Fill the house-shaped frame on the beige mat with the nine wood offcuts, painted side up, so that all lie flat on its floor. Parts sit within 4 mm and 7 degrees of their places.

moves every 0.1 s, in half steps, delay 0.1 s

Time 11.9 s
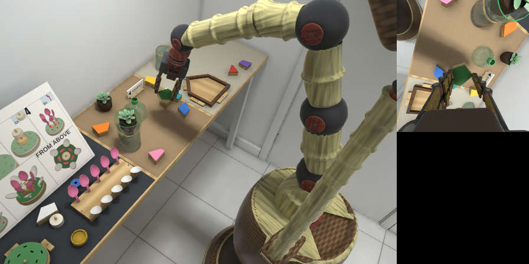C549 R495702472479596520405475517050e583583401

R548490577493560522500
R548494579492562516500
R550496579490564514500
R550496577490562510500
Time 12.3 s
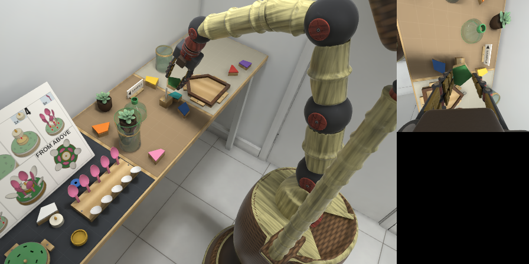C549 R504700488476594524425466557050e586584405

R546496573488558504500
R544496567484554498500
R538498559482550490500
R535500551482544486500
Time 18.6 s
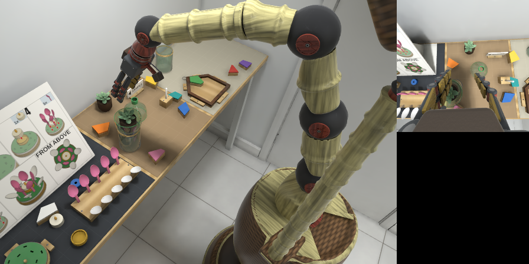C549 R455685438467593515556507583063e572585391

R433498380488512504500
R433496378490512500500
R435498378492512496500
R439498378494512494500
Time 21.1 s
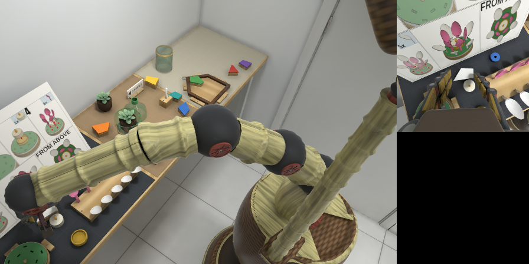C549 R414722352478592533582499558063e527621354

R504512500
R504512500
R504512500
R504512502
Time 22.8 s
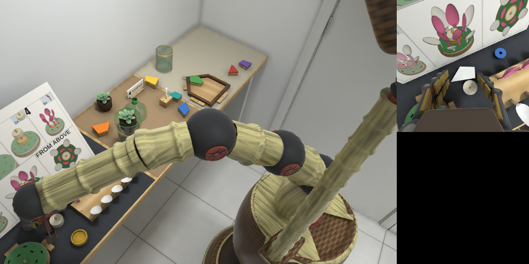C549 R414731352477592533582500557077e525624353

hold
hold
R502496500
hold
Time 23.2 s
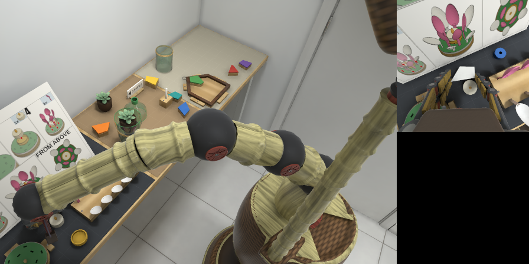C549 R414730352477592533582500557064e525624353

hold
R502496500500500500492
hold
hold
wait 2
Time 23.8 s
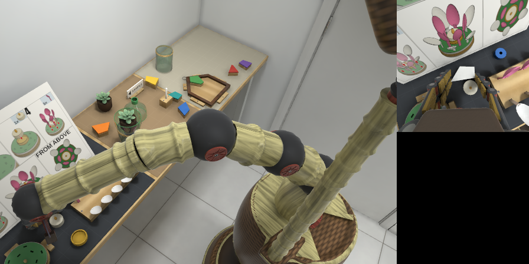C549 R414730352477592533582500557063e525624353

hold
hold
R504470502
R506440502
R508394504498498500500
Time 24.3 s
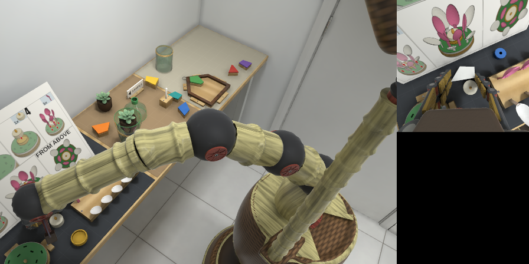C549 R414726353477592533582500557063e527622354

R512370510498496500500
R517352520496496502500
R527358531494496502500
R537366541494496502500
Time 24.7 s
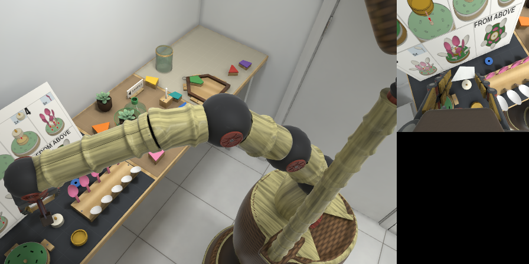C549 R417699356475592529580503559063e536610358

R543376551492494502500
R554392565490494504500
R564410578490492504500
R576438590490492504500
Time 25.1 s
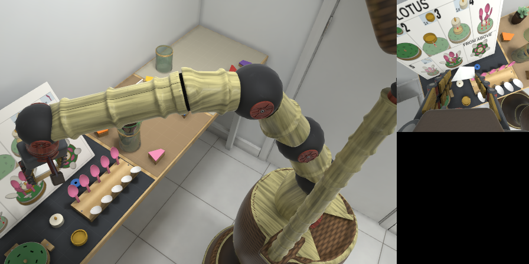C549 R425680367472593523578508562063e551596367

R581462598490494504500
R585484604490494504500
R585492606492494504500
R589498606494492502500
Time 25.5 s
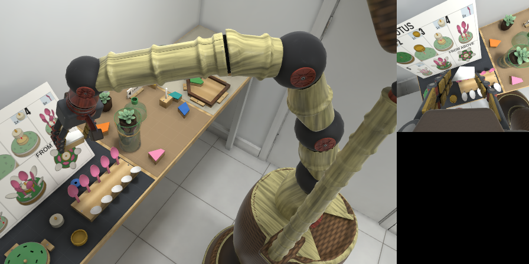C549 R443673390467593513573516566063e570586377

R589496608496494500500
R591496610498494498500
R593496614502494498500
R593496614506494496500
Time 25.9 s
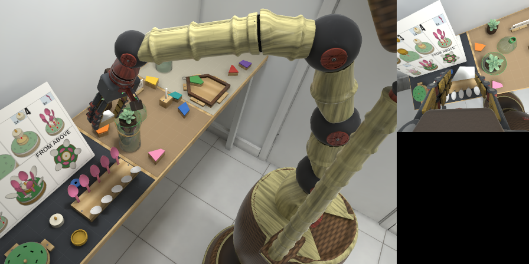C549 R458673409466594509570519569063e585581382

R593496612510496494500
R591498610510496492500
R589498610512496492500
R591498612512496492500
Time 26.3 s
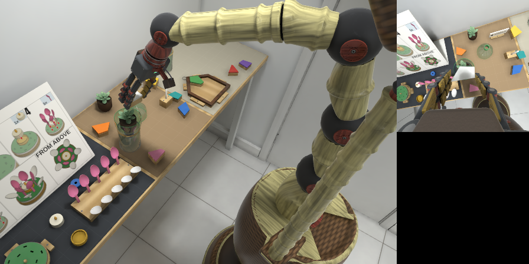C549 R477673432468594512568513572063e594579384

R591496612512496492500
R591496612512496492500
R589496612512496492500
R591498612512496492500
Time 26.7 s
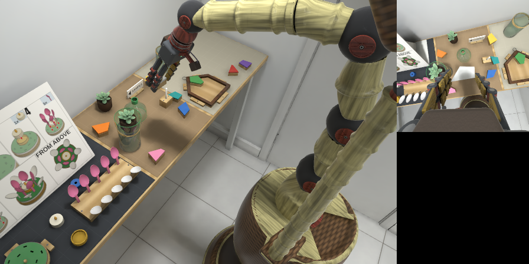C549 R497673458471594519565505576063e600578386

R591498614512498492500
R591496614510498494500
R591496614508496496500
R593498616508494498500
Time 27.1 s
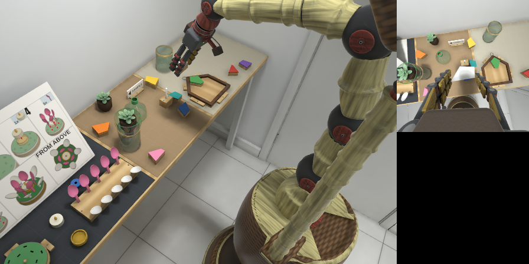C549 R515673481473594523562499578063e602579389

R591502616506496500500
R589518612504496500500
R583542604502496502500
R572574592502494502500
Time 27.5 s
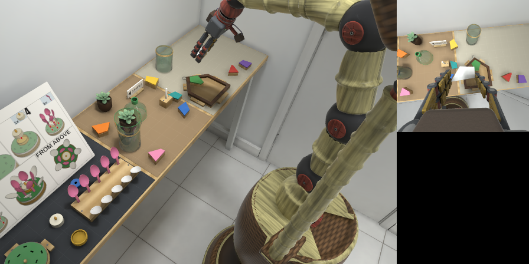C549 R532677503471593523559498581063e601580399

R560600578502494502500
R546618561502496502500
R537628547500496502500
R525630531500496502500
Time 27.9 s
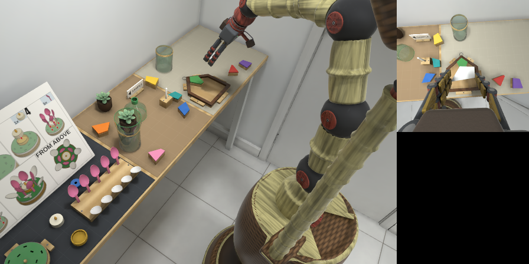C549 R542697515469592522556500583063e599586414

R515626520
R510606510
R504580502502498500500
R500544498
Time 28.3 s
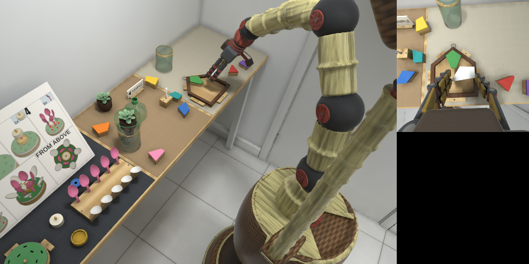C549 R545720520468592521555501584063e596593426

hold
hold
hold
hold
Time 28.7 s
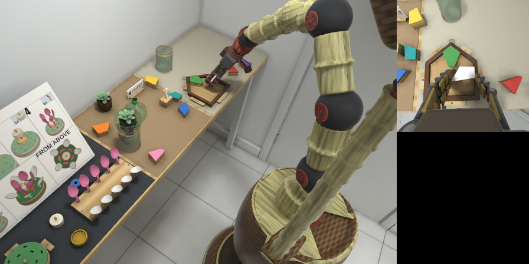C549 R545724519467592521554500584063e596594427

hold
hold
R498498496
hold
hold
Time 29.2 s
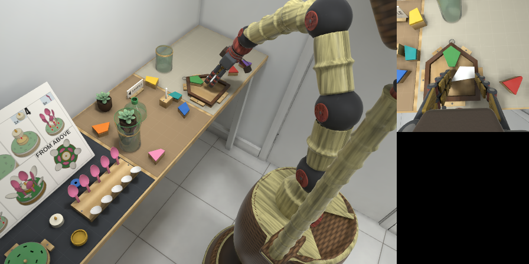C549 R545725519467592521554500584063e596594427

R500496498
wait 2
R500498500500502502500
R500500500
R502506500
R502510500
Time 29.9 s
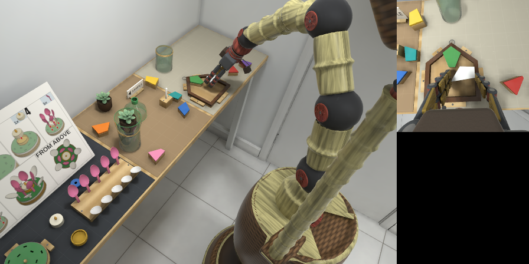C549 R544725519467592521555501584063e596595427

R502514500500502500500
R502512500
R502506500
hold
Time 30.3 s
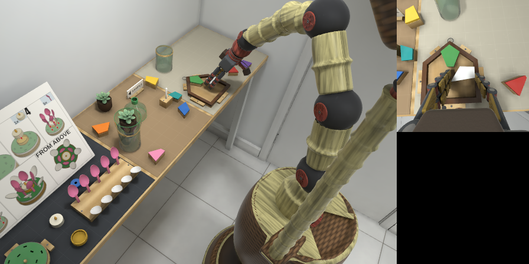C549 R545728520467592521556501583063e595596429

R500498498
hold
hold
R500498496500500498500
R500496496
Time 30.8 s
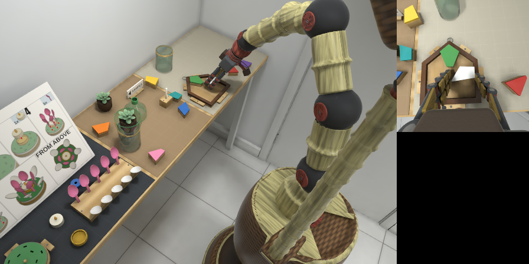C549 R545728520468592521556501583063e595596429

R500496496500498498500
R502498496
hold
hold
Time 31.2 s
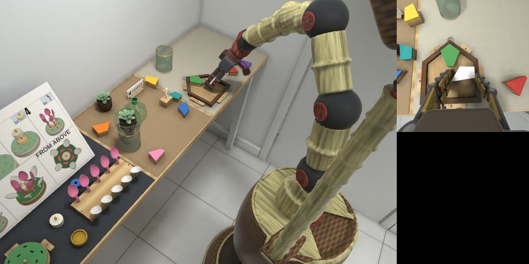C549 R545728519468592521555500584063e595596429

hold
R500498498498500498500
R500496498496500498500
hold
R502498496
